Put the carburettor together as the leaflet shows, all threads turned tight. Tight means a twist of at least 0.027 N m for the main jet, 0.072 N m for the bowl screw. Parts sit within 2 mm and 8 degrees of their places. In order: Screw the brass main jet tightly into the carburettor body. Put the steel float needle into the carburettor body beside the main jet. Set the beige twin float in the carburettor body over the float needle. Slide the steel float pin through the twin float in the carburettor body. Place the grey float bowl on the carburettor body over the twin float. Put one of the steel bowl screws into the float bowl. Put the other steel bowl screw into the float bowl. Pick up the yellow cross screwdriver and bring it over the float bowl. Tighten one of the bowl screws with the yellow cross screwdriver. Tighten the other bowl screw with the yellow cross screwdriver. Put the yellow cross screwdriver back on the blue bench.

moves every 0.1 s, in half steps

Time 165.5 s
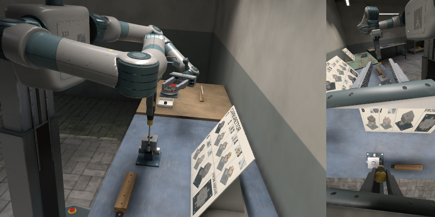C522 R496605503500600500468500405033e487544418 L515593551455503411411499545056e488549660

R496502493499652498500
R496502493500652500500
R494502495500652500500
R494502495500652500500
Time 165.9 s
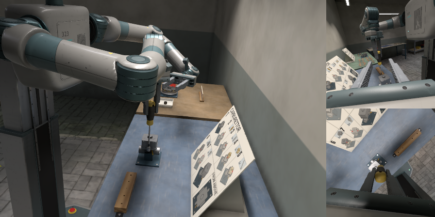C522 R496605502500600501409500460033e487546418 L515593551455503411411499545056e488549660

R493502496498652501500
R493502496498654501500
R493502498500654500500
R493502498500652500500
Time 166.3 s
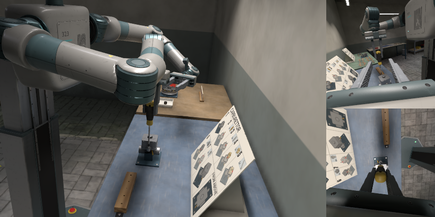C522 R495605502500600501409500541033e486548418 L515593551455503411411499545056e488549660

R494502500500652500500
R494502500501650502500e501502504
R494502500501640502500e504478505
R494502502501628502500
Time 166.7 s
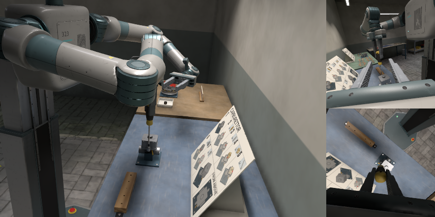C522 R495605503501600500459500591033e487548418 L515593551455503411411499545056e488549660

R496502501501618502500
R496500501501608502500e502498506
R496494499501578502500
R496488499501538502500
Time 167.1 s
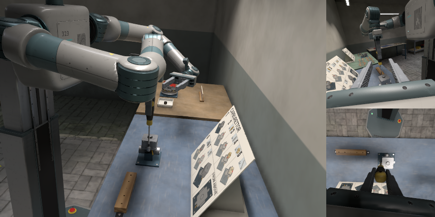C522 R495605503500600500526500597033e487546419 L515593551455503411411499545056e488549660

R495486497500476500500
R495488497500420500500
R496494495500384500500
R498496494500366500500
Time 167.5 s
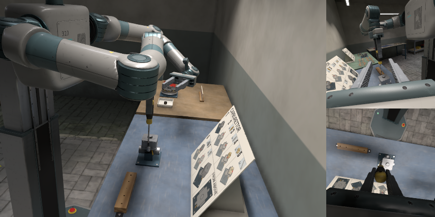C522 R494603503500600500498500600033e487545419 L515593551455503411411499545056e488549660

R498498494500360500500
R499498496500358500500
R499498496500356500500
R501498496500356500500
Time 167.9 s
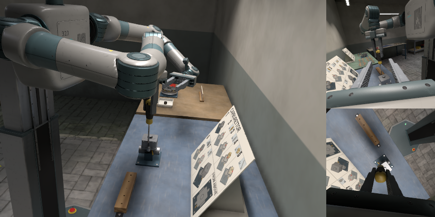C522 R495603502500600500428500569033e487544418 L515593551455503411411499545056e488549660

R501498498500356500500
R501498498500356500500
R501498498500356500500
R500498500500356500500
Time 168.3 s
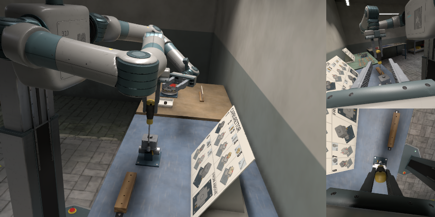C522 R495603502500600500400500497033e487543418 L515593551455503411411499545056e488549660

R500498500500358500500
R500496500499356498500
R500496500499356498500
R501498502500356500500
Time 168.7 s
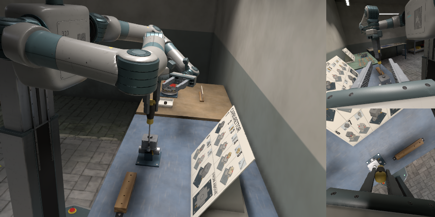C522 R496603502500600500433500426033e487542418 L515593551455503411411499545056e488549660

R499498502500356500500
R499498502500356500500
R497498503500356500500
R496498501500356500500
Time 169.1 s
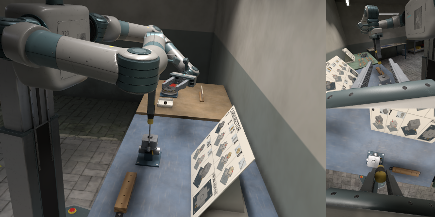C522 R496603503500600500496500400033e487541418 L515593551455503411411499545056e488549660

R496498501500358500500
R496498501499358498500
R494500502499356498500
R494502502499364498500
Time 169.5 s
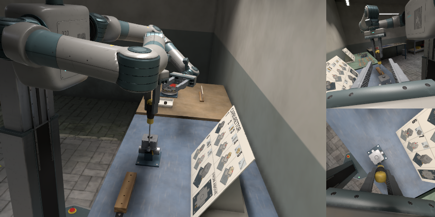C522 R496603503500600500575500434033e487540419 L515593551455503411411499545056e488549660

R494506500500400500500
R496510499
R496510499500476500500
hold
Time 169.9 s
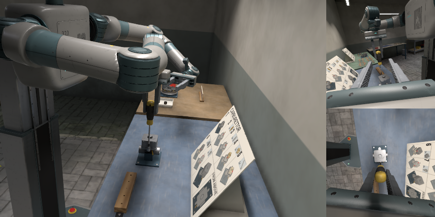C522 R495605503500600500596500471033e487541419 L515593551455503411411499545056e488549660

hold
hold
hold
R499502498500546500500
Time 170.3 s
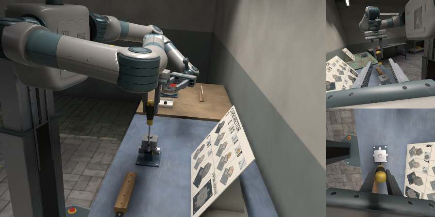C522 R495605503500600500596500472033e488541419 L515593551455503411411499545056e488549660

R499502498500594500500
R501502496500630500500
R501502496502644499500
R500502494502650499500e498506499
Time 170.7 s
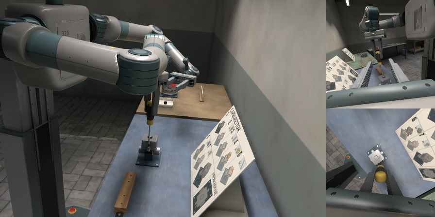C522 R496605503500600500558500419033e487542419 L515593551455503411411499545056e488549660

R498502494500652500500
R498502494500654500500
R498502494500654500500
R496502495500654500500
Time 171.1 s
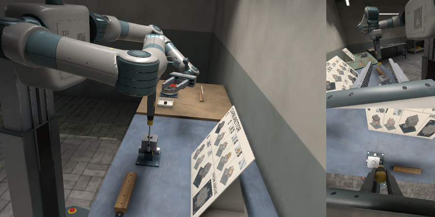C522 R496605503500600500478500402033e487542418 L515593551455503411411499545056e488549660

R496502493499652498500
R494502493499652498500
R494502493500652500500
R494502495500654500500
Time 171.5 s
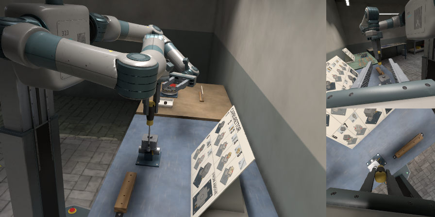C522 R496605502500600500419500441033e487544418 L515593551455503411411499545056e488549660

R494502495500654500500
R493502496500654500500
R493502498500652500500e501508504
R493502498500652500500
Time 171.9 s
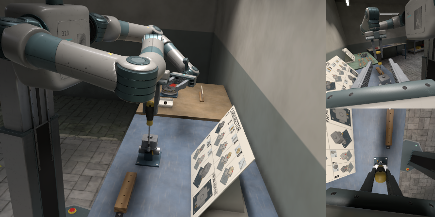C522 R495605502500600501405500531033e486546418 L515593551455503411411499545056e488549660

R494502500500652500500
R494502500500654500500
R494502500500652500500
R496502499501640502500
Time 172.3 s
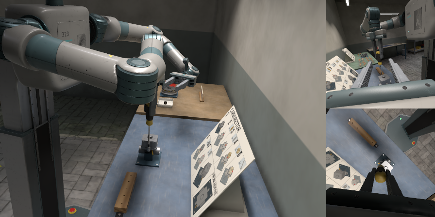C522 R495605503501600500459500591033e487548418 L515593551455503411411499545056e488549660

R496502501501628502500
R496502501501620502500e503484503
R496500501500610500500e504470499
R496494501500580500500
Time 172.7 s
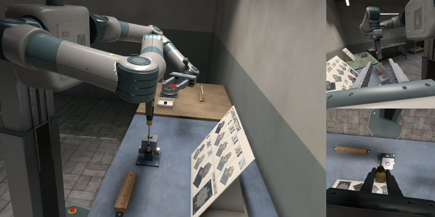C522 R495605503500600500521500598033e487547419 L515593551455503411411499545056e488549660

R496488499500538500500
R497486497500474500500
R497488497500420500500
R496494495500384500500
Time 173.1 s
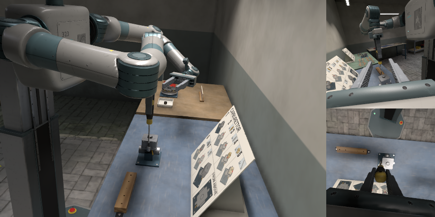C522 R495604503500600500506500600033e487544418 L515593551455503411411499545056e488549660

R496496495500366500500
R498498494498360501500
R499498496498358501500
R501498496500356500500
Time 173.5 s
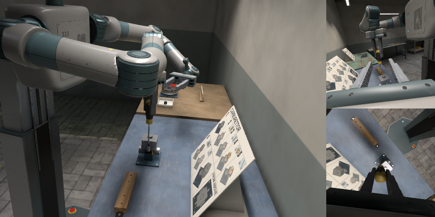C522 R495604502500600500435500576033e487543418 L515593551455503411411499545056e488549660

R501498498500356500500
R501498496500356500500
R501498498500356500500
R501496498500356500500
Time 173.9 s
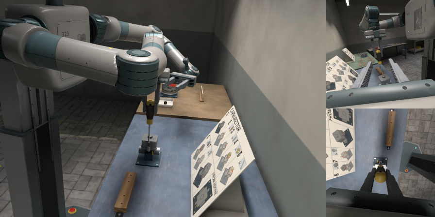C522 R495604502500600500400500507033e487542418 L515593551455503411411499545056e488549660

R500496500500356500500
R500498500500356500500
R500498500500356500500
R500498500500358500500e502492506
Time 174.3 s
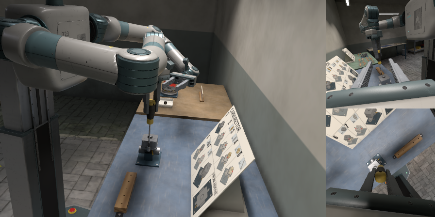C522 R496603502500600500426500433033e487541418 L515593551455503411411499545056e488549660

R499498502500358500500
R499498502500356500500
R497498503500356500500
R496498501500356500500
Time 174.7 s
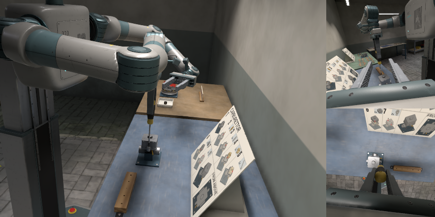C522 R496603503500600500496500400033e487540418 L515593551455503411411499545056e488549660

R496498501499356498500
R496498501499356498500
R496498501499356498500
R494500502500356500500
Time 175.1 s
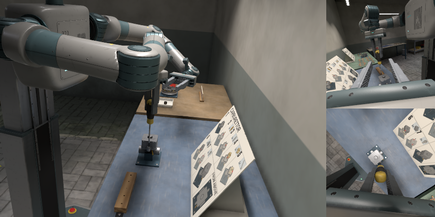C522 R496604503500600500561500421033e487539418 L515593551455503411411499545056e488549660

R494502502500364500500
R494506502500402500500
R496510499500452500500
R498510499500522500500
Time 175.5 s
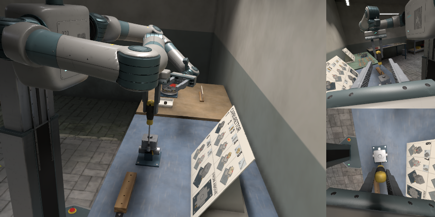C522 R495605503500600500595500468033e487540419 L515593551455503411411499545056e488549660

R499506498500582500500
R499502498500622500500
R501502496500642500500e499504498
R501502496500648500500
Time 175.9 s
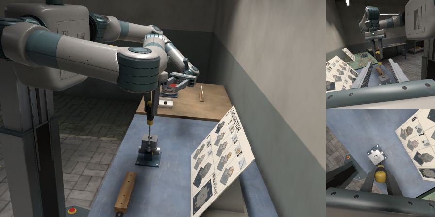C522 R496605503500600500558500418033e488541419 L515593551455503411411499545056e488549660

R500502494502652499500
R498502494500652500500
R498502492499652498500
R496502493499652498500
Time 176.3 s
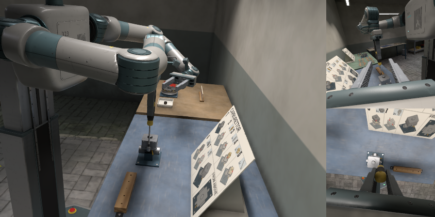C522 R496605503500600500478500402033e487541418 L515593551455503411411499545056e488549660

R496502493500652500500
R496502493500652500500
R494502495500652500500
R494502495500652500500
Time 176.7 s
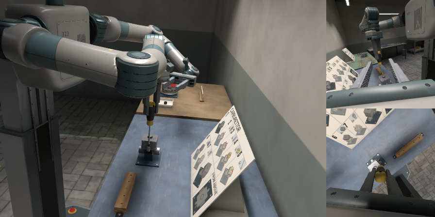C522 R496605502500600500413500450033e487543418 L515593551455503411411499545056e488549660

R493502496500654500500
R493502496500654500500
R493502498500652500500
R493502498500652500500
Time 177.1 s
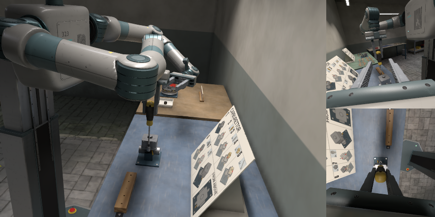C522 R495605502500600500405500531033e487545418 L515593551455503411411499545056e488549660

R494502500500652500500
R494502500500652500500e501508504
R494502500500650500500
R496502499500640500500
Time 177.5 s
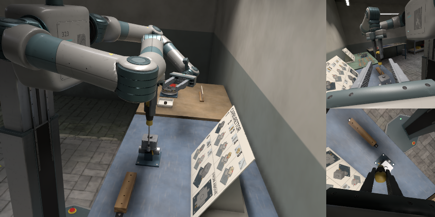C522 R495605503501600500458500591033e487546418 L515593551455503411411499545056e488549660

R496502501501628502500
R496502501501620502500
R496502501501610502500
R496502501500578500500
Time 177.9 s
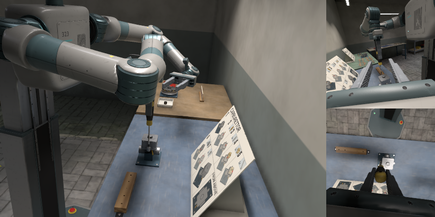C522 R495605503500600500521500598033e487548419 L515593551455503411411499545056e488549660

R496502499500546500500
hold
hold
hold
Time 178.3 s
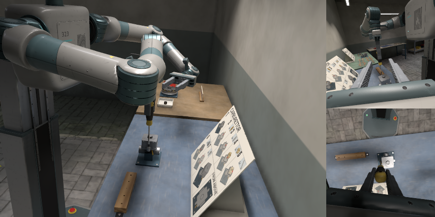C522 R494605503501600500534500594033e487549419 L515593551455503411411499545056e488549660

hold
R498494499
R498488499501492502500
R497486497501456502500
R496488495500414500500
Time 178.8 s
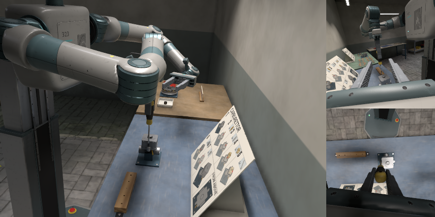C522 R495604503500600500522500597033e487548419 L515593551455503411411499545056e488550660

R496494495500380500500
R496496495500366500500
R499498496500360500500
R499498496500358500500
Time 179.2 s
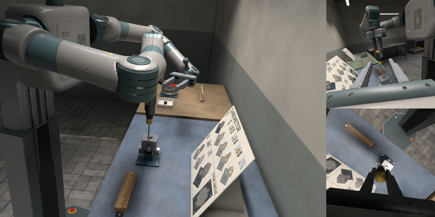C522 R495604502500600500452500588033e487546418 L515593551455503411411499545056e488549660

R501498496500356500500
R501498496500356500500
R501496496500356500500
R501498498500356500500
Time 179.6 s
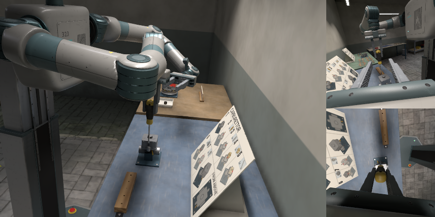C522 R495604502500600500404500526033e487545418 L515593551455503411411499545056e488549660

R499498498500356500500
R500498500500356500500
R500498500500356500500
R500498500500356500500
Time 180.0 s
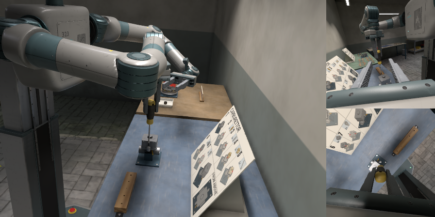C522 R496604502500600500414500449033e487544418 L515593551455503411411499545056e488549660

R500498500500356500500
R501498502500358500500
R499498502500358500500
R499498502500356500500e502484501
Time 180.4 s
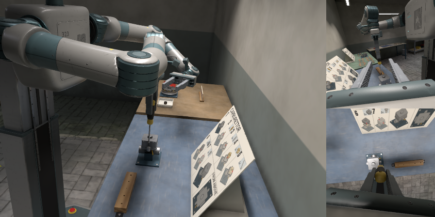C522 R496604503500600500476500403033e487543418 L515593551455503411411499545056e488549660

R497498503499356498500
R496496501499356498500
R494498502500356500500
R494498502500356500500
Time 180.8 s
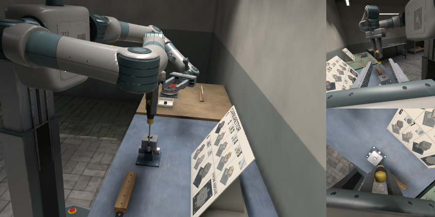C522 R496604503500600500553500415033e487540418 L515593551455503411411499545056e488550660

R494500502500356500500
R496502501500364500500
R496506499500400500500
R496510499500452500500
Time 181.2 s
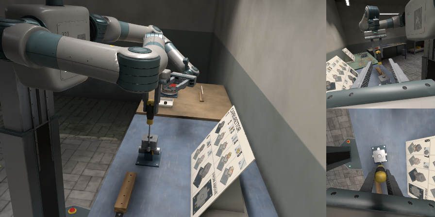C522 R496604503500600500594500467033e488540419 L515593551455503411411499545056e488550660

R498508499500522500500
R499506498500584500500
R499502496500622500500
R499502496500642500500
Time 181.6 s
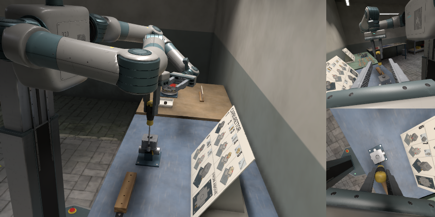C522 R496605503500600500573500431033e488542419 L515593551455503411411499545056e488550660

R498502494500648500500
R498502494500650500500
R498502494500652500500
R498502494500652500500
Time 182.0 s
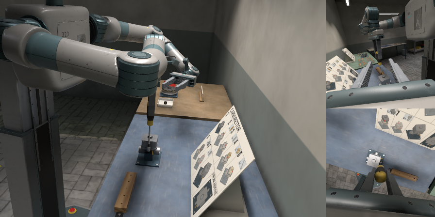C522 R496605503500600500499500400033e487543418 L515593551455503411411499545056e488550660

R496502495500652500500
R496502493500652500500
R494502493500652500500
R494502493500652500500
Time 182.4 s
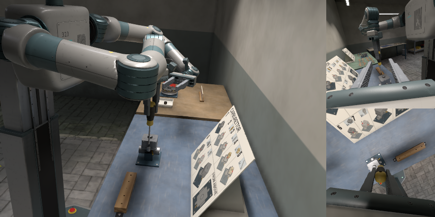C522 R496605502500600500432500426033e487545418 L515593551455503411411499545056e488550660

R494502495500652500500
R493502496500652500500
R493502498500652500500
R493502498500652500500
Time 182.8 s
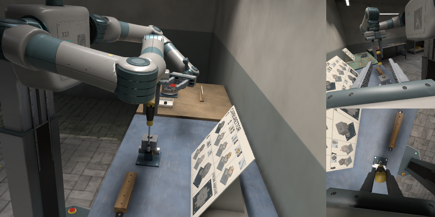C522 R495605502500600500400500501033e487547418 L515593551455503411411499545056e488550660

R493502498500652500500
R494502500500652500500
R494502500500652500500
R494502502500650500500e502506506
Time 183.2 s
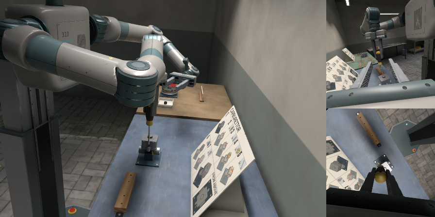C522 R495605502500600500441500581033e487549418 L515593551455503411411499545056e488550660

R496502501500640500500e503482503
R496502501500628500500e503474497
R496502501500618500500
R496500501500608500500
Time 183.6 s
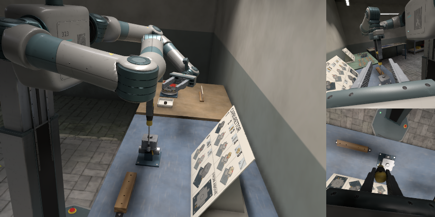C522 R494605503500600500508500600033e487547419 L515593551455503411411499545056e488549660

R498494499500578500500
R498488499500538500500
R497486497500476500500
R497488497500420500500
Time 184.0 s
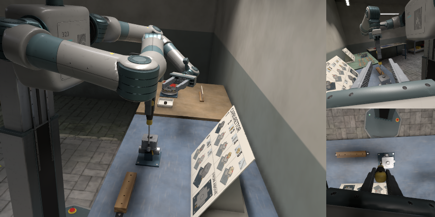C522 R495604503500600500522500598033e487546419 L515593551455503411411499545056e488550660

R496492495500382500500
R496496495500366500500
R498498494500360500500
R499498496500358500500
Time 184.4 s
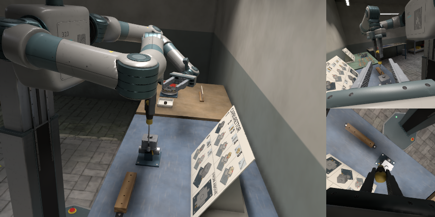C522 R495604502500600500452500587033e487545418 L515593551455503411411499545056e488549660

R499498496500356500500
R499498496500356500500
R501498498500356500500
R501498498500356500500
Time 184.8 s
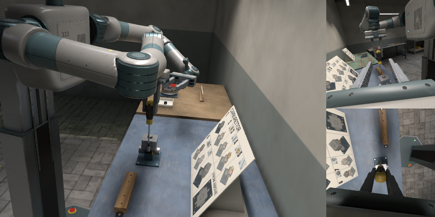C522 R495604502500600500404500526033e487543418 L515593551455503411411499545056e488549660

R501498498500356500500
R501498498500356500500
R500498500500356500500
R500498500500358500500
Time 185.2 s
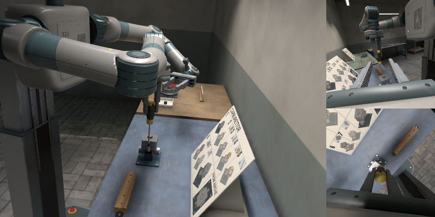C522 R496604502500600500414500449033e487543417 L515593551455503411411499545056e488549660

R501498502499358498500
R501498502499356498500e503484503
R499498502499356498500
R499498502498356501500
